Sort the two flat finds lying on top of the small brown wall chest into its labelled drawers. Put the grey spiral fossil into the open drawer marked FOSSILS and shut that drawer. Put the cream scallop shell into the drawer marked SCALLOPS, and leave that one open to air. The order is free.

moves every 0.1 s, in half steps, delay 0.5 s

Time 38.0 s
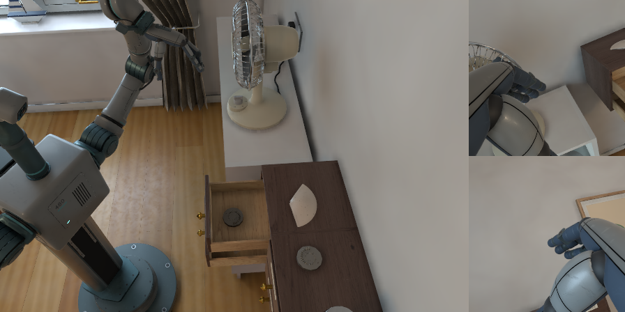C552 R385636324583515554549435442093t515490622i521603619m504605623r487605619l472601598e302723284 L462655440514593465401512490093t515510622i521397619m504395623r487394619l472398598e419690493

hold
R500494500 L500494500
R500480500e500480500 L500480500e500480500
R500464500e500464500 L500464500e500464500
R499456502e500456500 L500456500e500456500
R499456502e500456500 L500456500e500456500
R500464500e498462501 L500464500e501462502
R501480498e498480501 L500480500e501480502
L500494500
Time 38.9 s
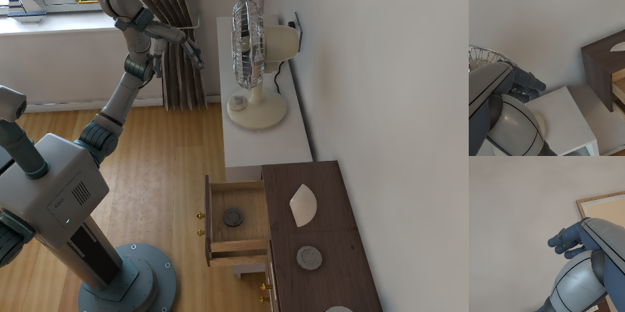C552 R385632324583515554549435442093t515490622i521603619m504605623r487605619l472601598e303719284 L462650440514593465401512490093t515510622i521397619m504395623r487394619l472398598e419686493

R500500500
hold
hold
L501500498
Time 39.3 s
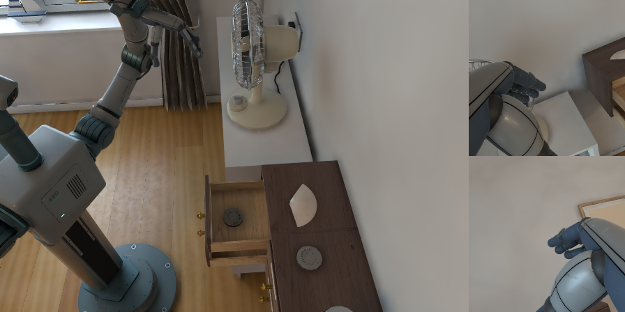C552 R385624324583515554549435442093t515490622i521603619m504605623r487605619l472601598e302711284 L462643440515593465401512490093t515510622i521397619m504395623r487394619l472398598e419678493

L501502490503502497500
L502506478508506494500
L505514456513512491500
L509520436519516487500
L510524424522520483500
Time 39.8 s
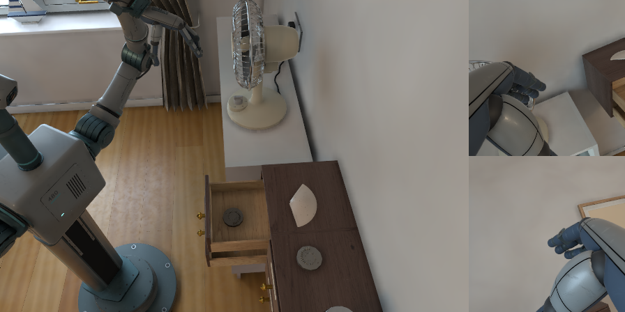C552 R385624324583515554549435442093t515490622i521603619m504605623r487605619l472601598e302711284 L462643440514593465401512490093t515510622i521397619m504395623r487394619l472398598e419679493

L509526419522522482500
L512528416524522482500
L516528417524522482500e535498467
L529528417524524482500
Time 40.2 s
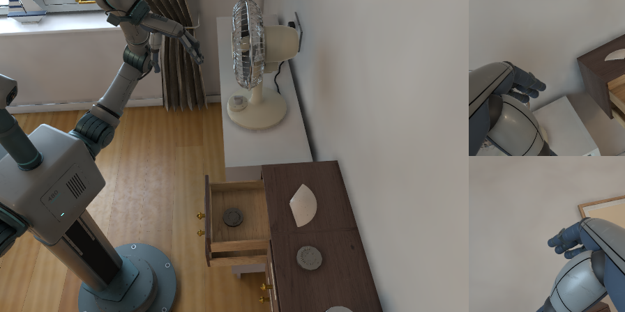C552 R385624324583515554549435442093t515490622i521603619m504605623r487605619l472601598e302711284 L463646431519594473402519499093t515510622i521397619m504395623r487394619l472398598e422678490

L543528417522524482500
L556528418522522482500
L561528420523522480500
L563528421525522480500e540512451
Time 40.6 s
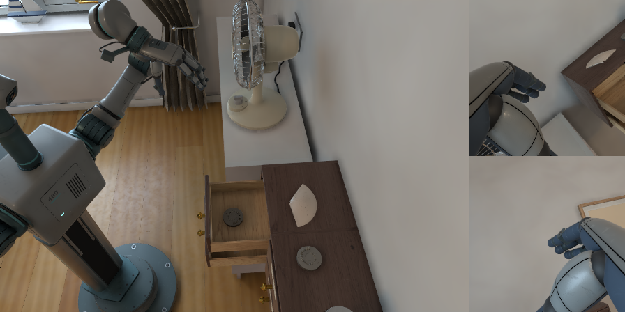C552 R385624324583515554549435442093t515490622i521603619m504605623r487605619l472601598e302711284 L466651414528595487407530520093t515510622i521397619m504395623r487394619l472398598e429678484

L563528423524522482500e539516447
L563528421522522482500e534516448
L565528421523522480500e529516450
L565528421523524480500e528516448
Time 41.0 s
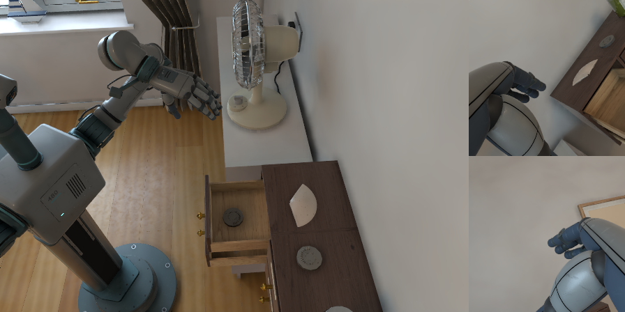C552 R385624324583515554549435442093t515490622i521603619m504605623r487605619l472601598e302711284 L478657396540592498417537542093t515510622i521397619m504395623r487394619l472398598e437678475

L565528423523522480500e524514447
L565530421523522480500e523514444
L565528423523522480500e519516443
L567530422525522480500e516516440
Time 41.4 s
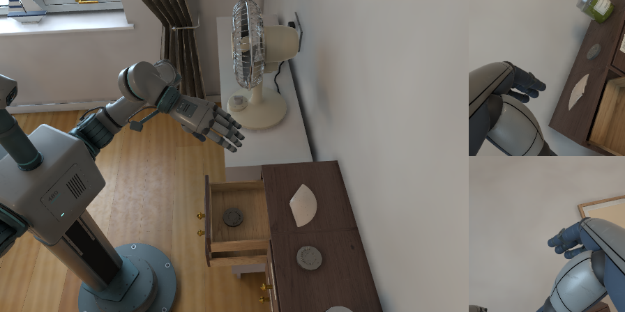C552 R385624324583515554549435442093t515490622i521603619m504605623r487605619l472601598e302711284 L492663379552585507431538562093t515510622i521397619m504395623r487394619l472398598e444681463

L566530424525522480500e510512438
L565528423523522480500e506512437
L564528425523522480500e503514432
L564526425523522480500e499514427
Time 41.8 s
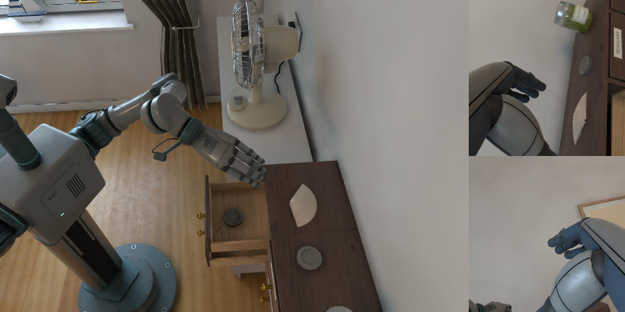C552 R385624324583515554549435442093t515490622i521603619m504605623r487605619l472601598e302711284 L507669363565575511448533579093t515510622i521397619m504395623r487394619l472398598e449684450

L564528425523522480500e494514421
L560526430522520483500
L554522439519518485500
L540516458512514487500
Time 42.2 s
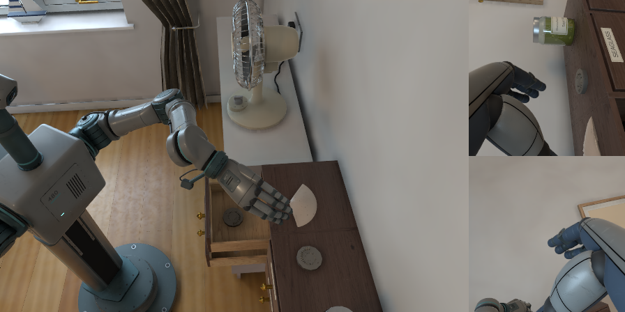C552 R385624324583515554549435442093t515490622i521603619m504605623r487605619l472601598e302711284 L521676346577563512467523592093t515510622i521397619m504395623r487394619l472398598e451687435

L524506476507508492500
L513500491504504495500
hold
hold
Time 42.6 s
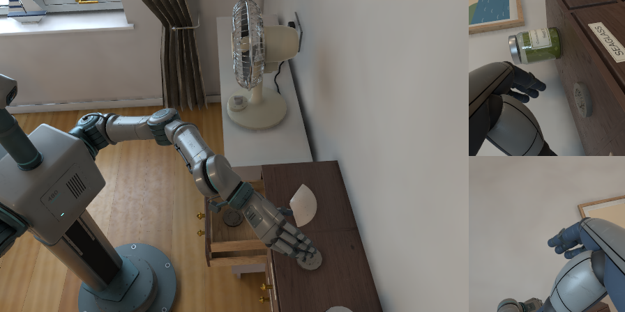C552 R385624324583515554549435442093t515490622i521603619m504605623r487605619l472601598e302711284 L535682330586551509484510598093t515510622i521397619m504395623r487394619l472398598e447689416

hold
L500500500
hold
L500504500t500488500i500511503m500512500r500512500l500508504
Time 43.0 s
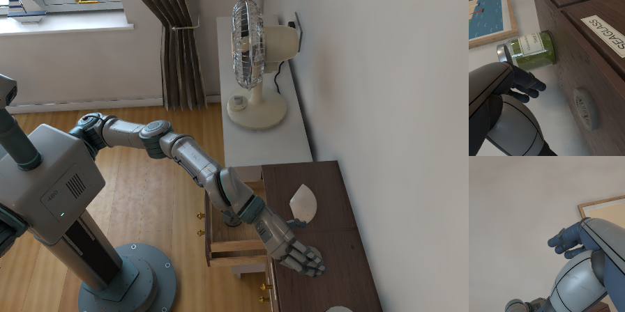C552 R385624324583515554549435442093t515490622i521603619m504605623r487605619l472601598e302711284 L538683326588547507489507599093t515510622i521397619m504395623r487394619l472398598e445689410

L502510499499500502500
L505520497498498506500t500489500i500510503m500511500r500510499l500508504
L506532493500496508500t500488500i500508502m500512500r500510499l501506503
L506536493500496506500t500489500i500510501m500512500r500512500l501507503
L506534493499498504500t500491500i500511501m500511500r500511500l500510503
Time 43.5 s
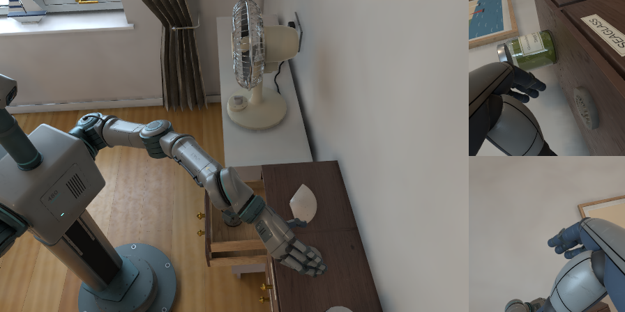C552 R385624324583515554549435442093t515490622i521603619m504605623r487605619l472601598e302711284 L538683326588547507489507599093t515507622i521399620m504398623r488398620l472400599e445690411

L505526497t500494500i500504500m500505500r500505500l500504501
L504518499t500496500i500502500m500503500r500503500l500503501
L502512499t500502500i500501500
L501508498t500502500i500498500
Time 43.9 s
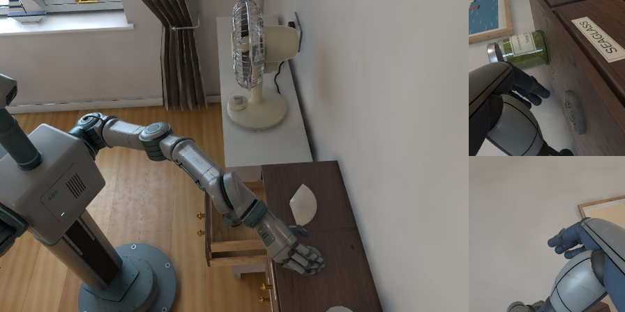C552 R385624324583515554549435442093t515490622i521603619m504605623r487605619l472601598e302711284 L539689325586551509486507599062t515491622i521413623m504415623r488414619l472411604e445691409

Lt501495499i500503500m500503499r500504500l500506501
Lt503484497i500509500m500505499r500501500l500502501
Lt503476494i500514499m500508498r500503500l500504501
Lt503479496m500507499r500504500l500504501
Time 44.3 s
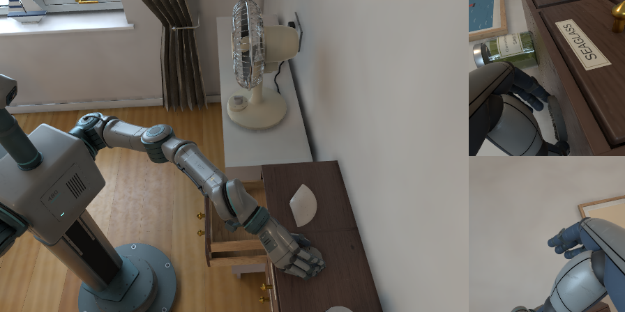C552 R385624324583515554549435442093t515490622i521603619m504605623r487605619l472601598e302711284 L540693325586551508486507599052t514486622i521418623m504421623r488420619l472416606e445693409

Li500515499m500506499r500505500l500505501
Lt502484497i500512499l500504501
Lt502489498i500509500m500504500
Lt502493499i500507500m500502500
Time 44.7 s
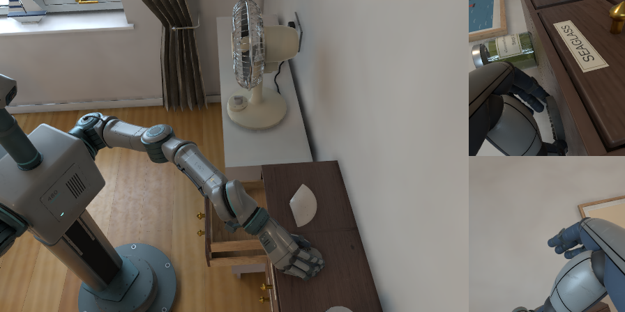C552 R384624324583515554549435442093t515490622i521603619m504605623r487605619l472601598e302711284 L540693325586551508486507599045t514481621i521419623m504425622r488422619l472420607e446693409

Lt502496499i501505500m500501500
Lt502497500i501504500
Lt502498500i501503500m500499501
L502500501t501500500
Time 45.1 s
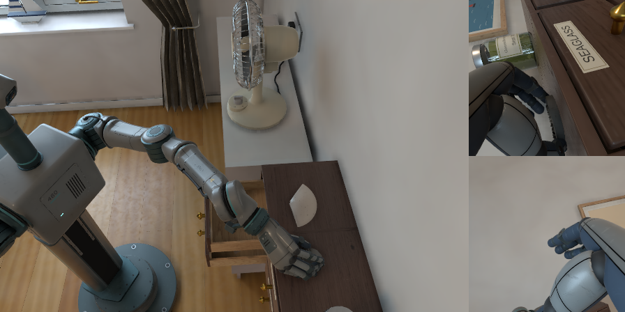C552 R384624324583515554549435442093t515490622i521603619m504605623r487605619l472601598e302711284 L540693325586551508486508599045t513483622i520419623m504426623r488427619l472426608e446693409

L499496502i500502500m500498500
L497490503t501500500
L497482503m501500500
L494478505i500501500
L495482503t500500499m500501500
L498488501
hold
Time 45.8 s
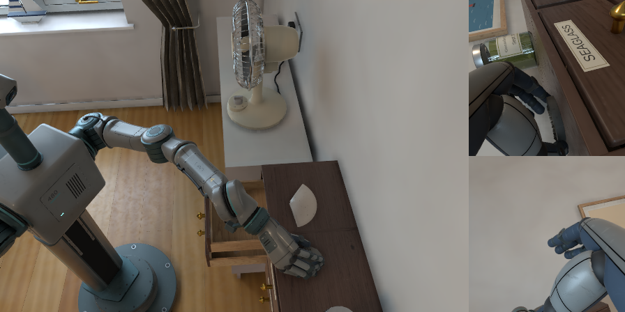C552 R385624324583515554549435442093t515490622i521603619m504605623r487605619l472601598e302711284 L540693325585551509486507599048t514485622i521419623m504425623r488427619l472426608e446692409

L500498500t499495500i500503500m500501500
Lt499489499i500506500m500502499
Lt500483497i500510499m500504499
L495496503t501486497i500509499e505506504
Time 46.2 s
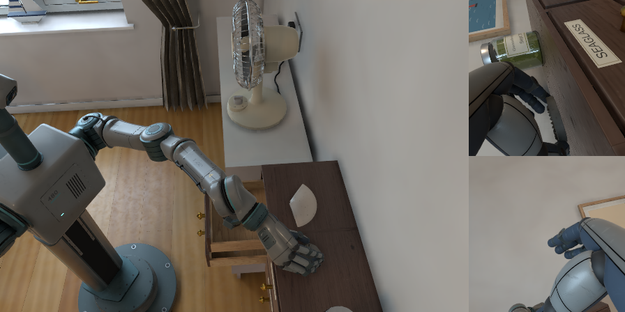C552 R385624324583515554549435442093t515490622i521603619m504605623r487605619l472601598e302711284 L539689326585551508486507599049t515486622i521419623m504425623r488427619l472426608e445691409

L489492507t501491499i499508500r500502500l500501500
L478488517499506502500t501495500i499507500m500500501
L464484531501512504500t501498500i499506500m500499501
L449484545501518504500t501498500i500505500
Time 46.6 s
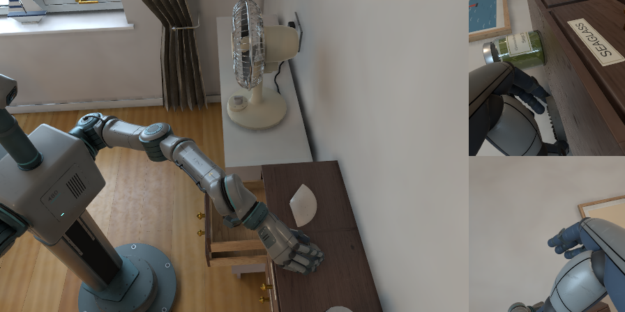C552 R385624324583515554549435442093t515490622i521603619m504605623r487605619l472601598e302711284 L539689326585551509486507599046t514484622i521419623m504427622r488427619l472426608e445691409

L438490555500522506500i500504500m500499500e527510604
L430496559500526508500t500498500i500503500m500499500e522520602
L428498558500530508500m500499500e515524596
L432502559500530508500t500498500i500502500m500499500
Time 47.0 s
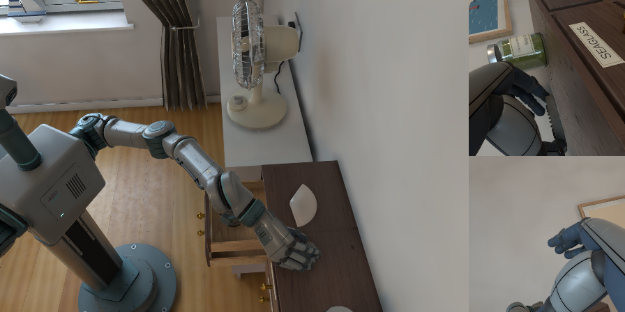C552 R385624324583515554549435442093t515490622i521603619m504605623r487605619l472601598e302711284 L535687328585552506489507599044t514483622i521419623m504429622r488429619l472427608e449691418

L436506562502530509500t500498500
L448514562502530509500t500499500
L465522561500530508500
L483526551500526508500
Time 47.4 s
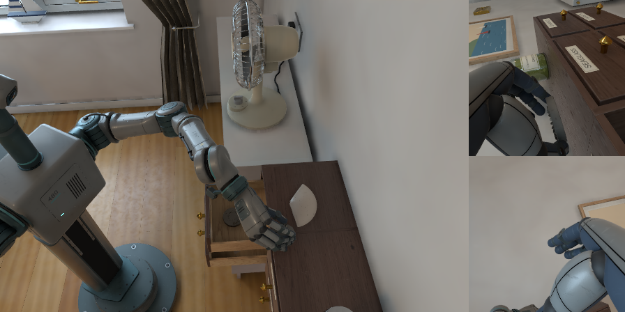C552 R385624324583515554549435442093t515490622i521603619m504605623r487605619l472601598e302711284 L521685339583555491506507600046t514485622i521420623m504428623r488429619l472427608e454695440

L495526538500520506500e497532530
L500518521501512504500e497520518
Le498506506
L499500502
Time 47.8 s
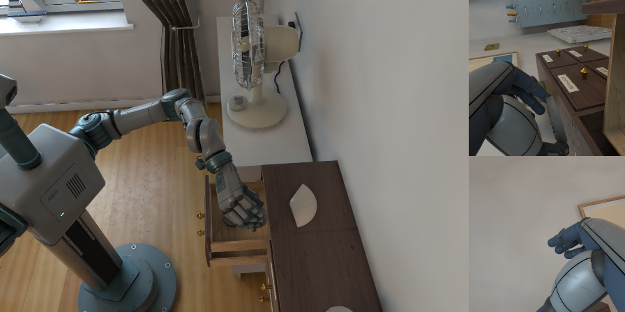C552 R384624324583515554549435442093t515490622i521603619m504605623r487605619l472601598e302711284 L508687351576559473528507596047t514486622i522420623m504427623r488429619l472427608e453700458

L498498499499500502500
L500500500
hold
L502506501
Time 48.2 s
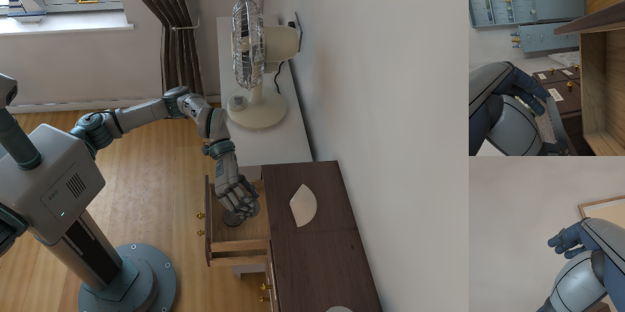C552 R385624324583515554549435442093t515490622i521603619m504605623r487605619l472601598e302711284 L507692358570561464539509592047t514486622i522420623m504427623r488429619l472427608e452704463

L502516501
L506532502t501499500
L510546503
L513558504
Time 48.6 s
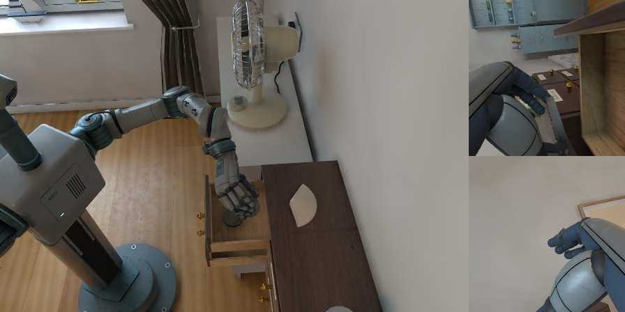C552 R385624324583515554549435442093t515490622i521603619m504605623r487605619l472601598e302711284 L507692358570562464539509592047t514486622i522420623m504427623r488429619l472427608e452704463

L515564505
L513562504e499532510
L512556503
L508546502
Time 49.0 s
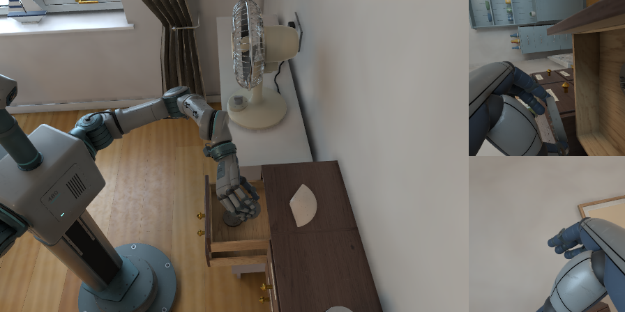C552 R385624324583515554549435442093t515490622i521603619m504605623r487605619l472601598e302711284 L508697358570562464539509592047t515486622i522420623m504427623r488429619l472427608e452707465

L505534504
L503520503
L502514501
hold
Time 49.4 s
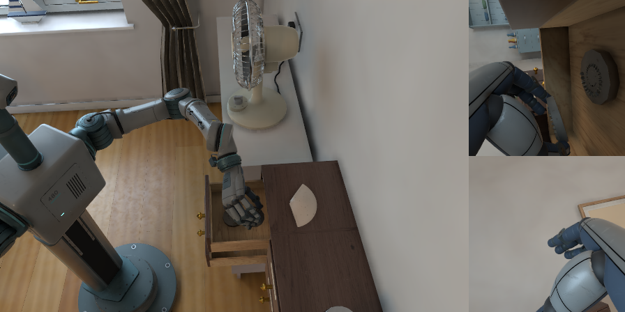C552 R385624324583515554549435442093t515490622i521603619m504605623r487605619l472601598e302711284 L510710359570562464539509592048t515486622i522420623m504427623r488429619l472427608e451713468

L500504500i499501500
hold
hold
Lt501499500i500501500
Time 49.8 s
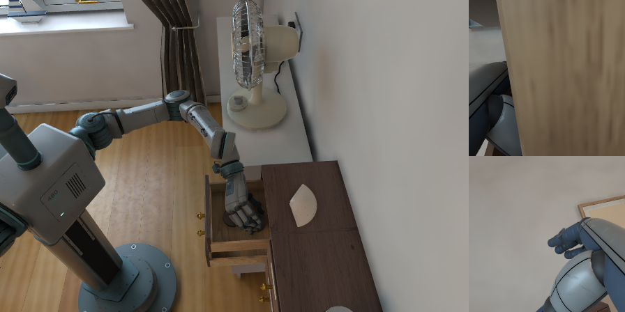C552 R385624324583515554549435442093t515490622i521603619m504605623r487605619l472601598e302711284 L512716360570562464539509592048t515486622i522420623m504427623r488429619l472427608e451714469

Lt501500500i501500500
Lt500503500i500498500m500498500r500498500l500498500
Lt500505500i500496500m500495500r500495500l500495499
Lt501511500i500490500m500485500r500485500l500485497
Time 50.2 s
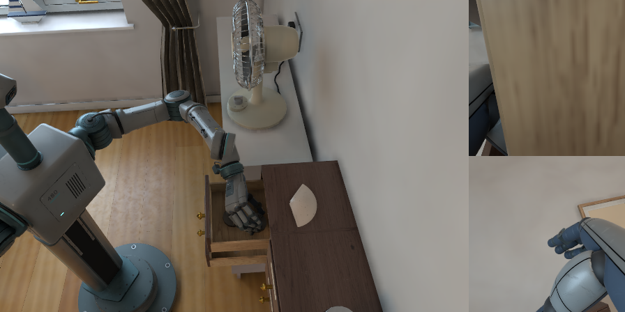C552 R385624324583515554549435442093t515490622i521603619m504605623r487605619l472601598e302711284 L512717360570562464539509592048t513486622i521420623m504427623r488429619l472427608e450714469

Lt502511499i500491499m500482499r500484500
Lt503509499m500488499r500488500l500491497
Lt504505499i499500500m500497500l500496499
L502500501t505502500i500502500m500502501
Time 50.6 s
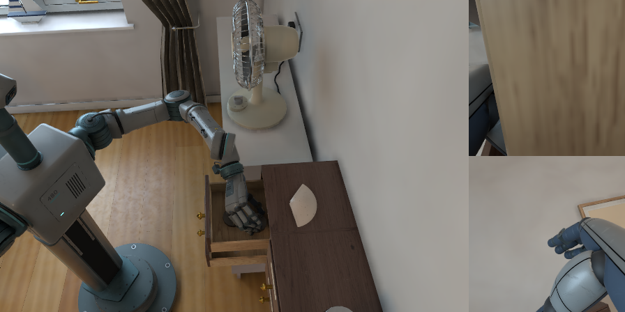C552 R385624324583515554549435442093t515490622i521603619m504605623r487605619l472601598e302711284 L512717360570562464539509592050t513487622i521419623m504426623r488428619l472425608e451714469

L502498501
L498490499t505500501
L494478500
L488460498t501497500
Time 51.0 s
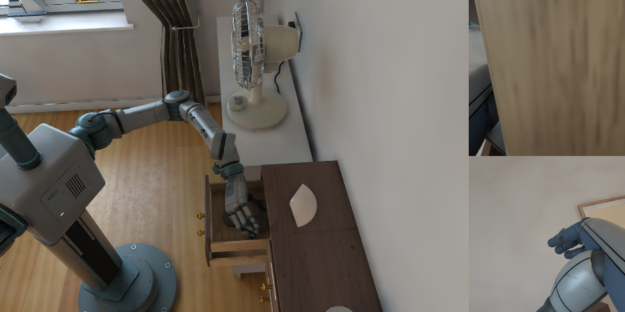C552 R385624324583515554549435442093t515490622i521603619m504605623r487605619l472601598e302711284 L512717360570562464539509592074t512498621i521409622m504409622r488411620l472412604e451714469

L484442499t498497500
L480428498t498497500e504478487
L477424499
L471432498498496499500t499499500
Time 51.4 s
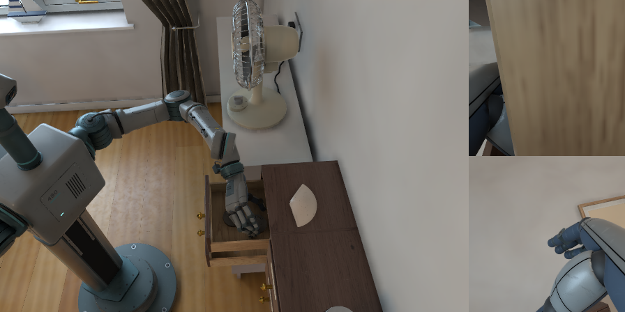C552 R385624324583515554549435442093t515490622i521603619m504605623r487605619l472601598e302711284 L511716360570562464539509592072t517498622i521411623m504411623r488410620l472410604e451713469

L463438497496490501500
L449452495491482502500
L435468495487476500500
L427480493485470500500e490486518
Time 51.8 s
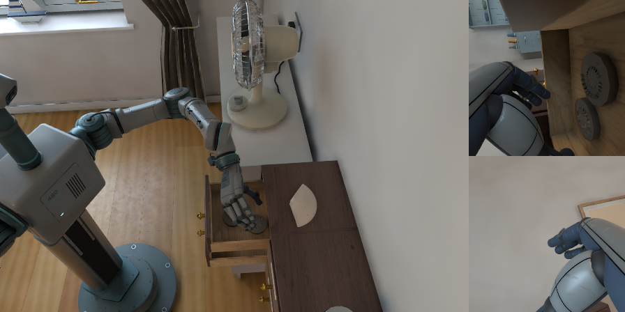C552 R385624324583515554549435442093t515490622i521603619m504605623r487605619l472601598e302711284 L508702360570562464539509592068t516495622i521411622m504411623r488410620l472410604e451708467

L423486492485468502500e494484507
L424486490483466501500e497478497
L424488490483466501500e500474487
L428494491483466501500e503472476
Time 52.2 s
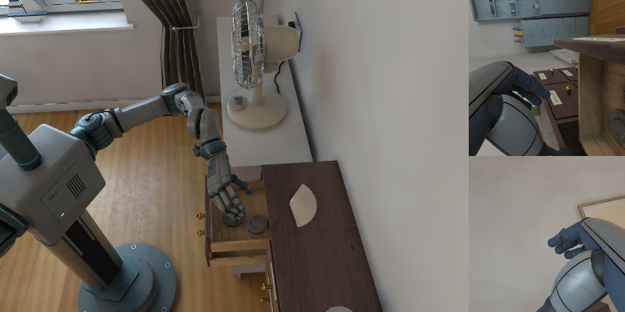C552 R385624324583515554549435442093t515490622i521603619m504605623r487605619l472601598e302711284 L499690359573561469529514595068t515494622i521411622m504411623r488410620l472410604e449702469

L433502493483466501500e505472468
L448516493482466503500e507476462
L464534494480466503500e508484459
L479550494483466501500e509490455
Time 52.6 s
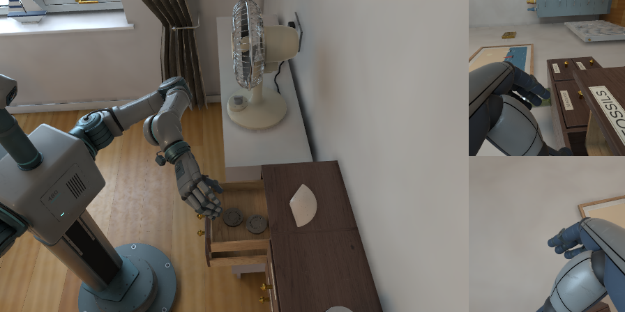C552 R385624324583515554549435442093t515490622i521603619m504605623r487605619l472601598e302711284 L482687358579557481506525597068t515494622i521411622m504411623r488410620l472410604e449698469

L487558494483464501500e511494449
L489560495483466501500e510498445
L489562495483466501500e509500440
L489558495485466502500e508500438
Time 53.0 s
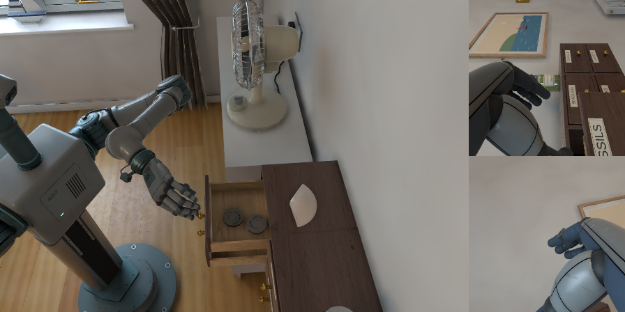C552 R384624324583515554549435442093t515490622i521603619m504605623r487605619l472601598e302711284 L469688357582556494481537591068t515494622i521411622m504411623r488410620l472410604e450693461

L491554495485468502500e506502439
L493544496487476500500e500496450
L494530498492484500500e497488468
L498516501496490501500e495486482
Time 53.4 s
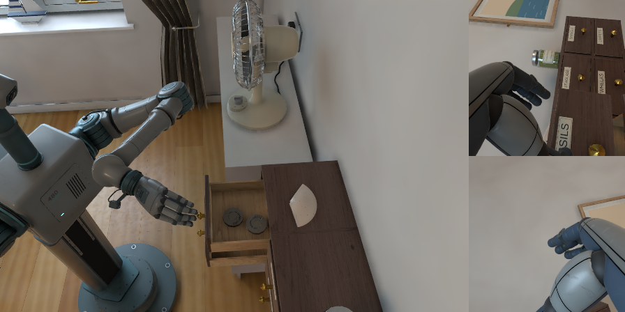C552 R385624324583515554549435442093t515490622i521603619m504605623r487605619l472601598e302711284 L466701356582557508459548578068t515494622i521411622m504411623r488410620l472410604e452692450

hold
L500500500
hold
hold
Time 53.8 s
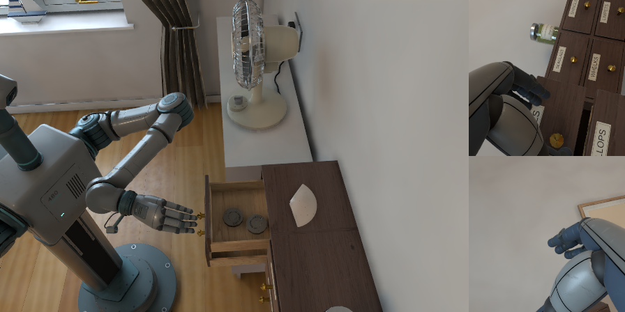C552 R385624324583515554549435442093t515490622i521603619m504605623r487605619l472601598e302711284 L464711355579558518445555562068t515494622i521411622m504411623r488410620l472410604e453691439

L506500500
L515502500
L524504503
L532504503
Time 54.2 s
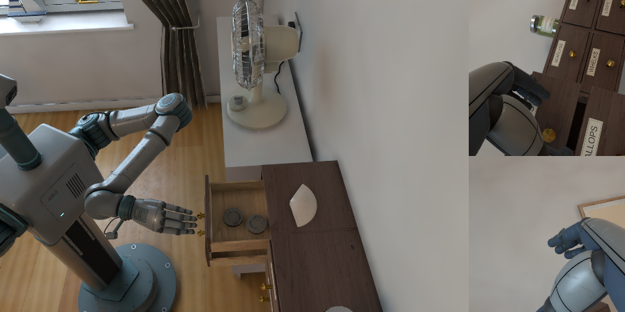C552 R385624324583515554549435442093t515490622i521603619m504605623r487605619l472601598e302711284 L464713356578559520443556560068t515494622i521411622m504411623r488410620l472410604e452691438

L541504502
L549502502
L558502503e503516524
L562500504e503516526
L565500505
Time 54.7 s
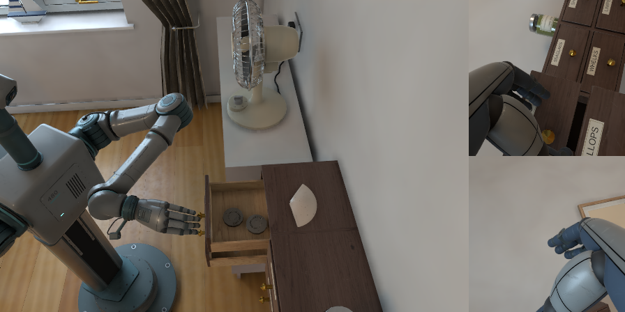C552 R385624324583515554549435442093t515490622i521603619m504605623r487605619l472601598e302711284 L468713356578559520443556560068t515494622i521411622m504411623r488410620l472410604e453692441

L565500505
L563500504
L562498504
L561500506r499499500
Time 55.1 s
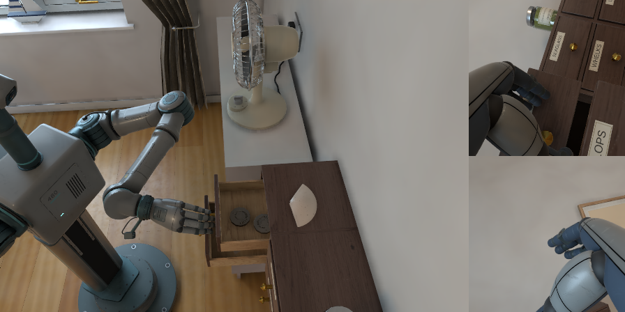C552 R384624324583515554549435442093t515490622i521603619m504605623r487605619l472601598e302711284 L479714356578559520443556560068t515494622i521411622m504411623r488411620l472410604e453695446

L557500504
L545500503r499498500e502508509
L535500502
L527500502
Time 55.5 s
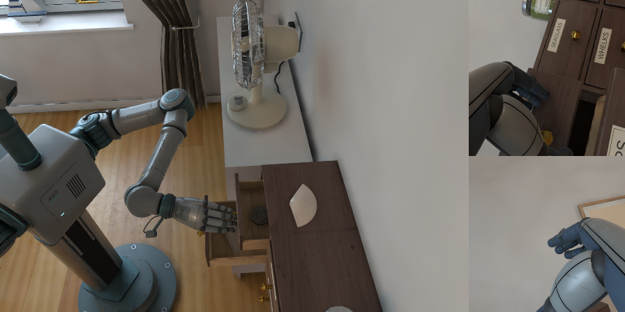C552 R385624324583515554549435442093t515490622i521603619m504605623r487605619l472601598e302711284 L493714357578559520443556560068t515494622i521411622m504411623r488411620l472410604e453695450

L520500502r500499499
L515500500r501499499
L510500501
hold
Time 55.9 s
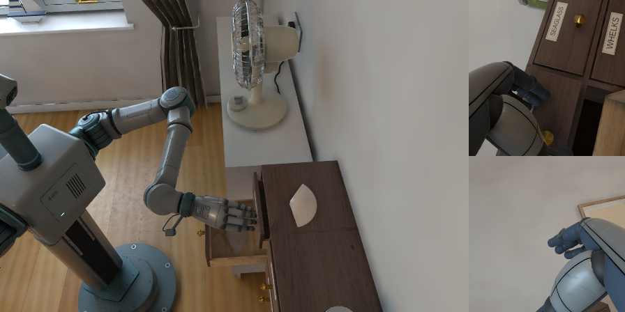C552 R385624324583515554549435442093t515490622i521603619m504605623r487605619l472601598e302711284 L504714358578559520443556560068t515494622i521411622m504411623r487410620l472410604e453696451

Lr500496500
hold
Lr499495500
L504502501t500505500i500495499m500494499r499492500l500496498
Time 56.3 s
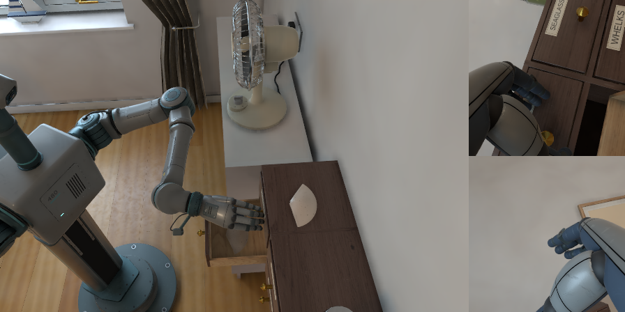C552 R384624324583515554549435442093t515490622i521603619m504605623r487605619l472601598e302711284 L507713358579558520443556560068t515494622i521411622m504411623r488412619l472410604e453696452

L494494500t500516500i500485497m500483499r499476498l500492496
L479482500m500481499r499475497l500492496
L473462500495500503500m500485499r499478496l499492496
L476446503490502505500m500497500r499492498
L493430508483506508500m500502501r500504502e492486521
L517424513476508512500r500507503e491492529
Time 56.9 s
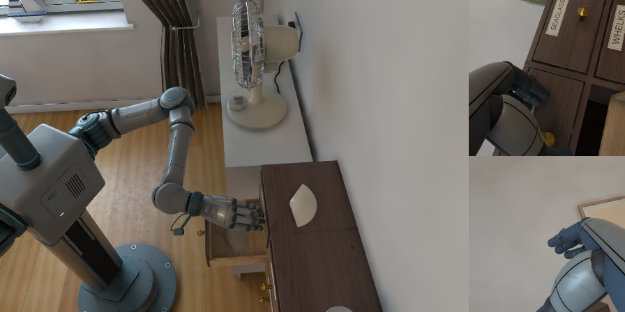C552 R384624324583515554549435442093t515490622i521603619m504605623r487605619l472601598e302711284 L507713358579558520443556560073t515497622i521408622m504409623r488411619l472408603e453696452

L539428518469508514500e491496531
L549436519467508513500e493502531
L554442520467510513500
L553450520466510515500
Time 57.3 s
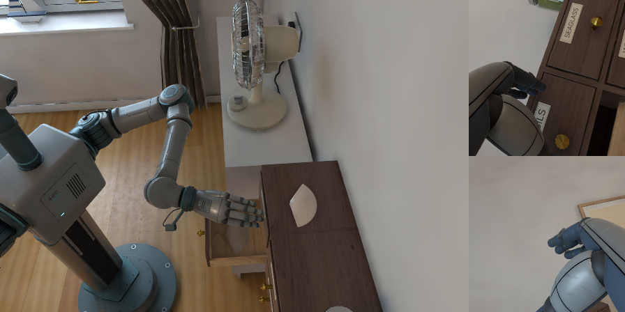C552 R385624324583515554549435442093t515490622i521603619m504605623r487605619l472601598e302711284 L502704358578561516443558558093t515510622i521397619m504392622r487387617l472399599e452693454

L551452519467508513500
L547456518469508512500
L538466513474508509500
L526476510484504506500
